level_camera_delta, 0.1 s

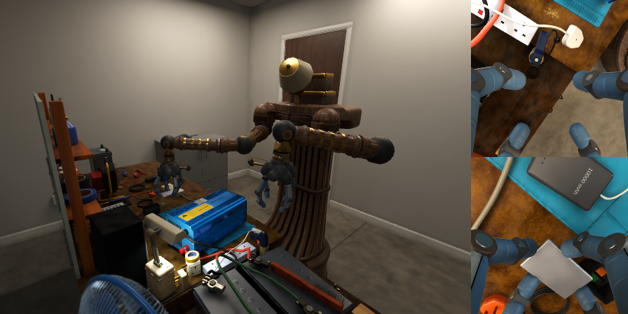R -365 573 1249, -2 100 -3, -77 -3 -64, 76, tips 0 -33 178, 32 0 178, 0 62 178, -32 0 178. L 156 432 858, -5 99 9, -45 -11 89, 82, tips 0 51 179, 51 0 179, 0 -51 179, -51 0 179. Camera 663, 0 28 96, 100 0 0

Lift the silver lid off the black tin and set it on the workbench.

R539504541502500499485t500513494i480498490m500478495r522500489 L500500500500500500501t500500500i500500500m500499500r500500500
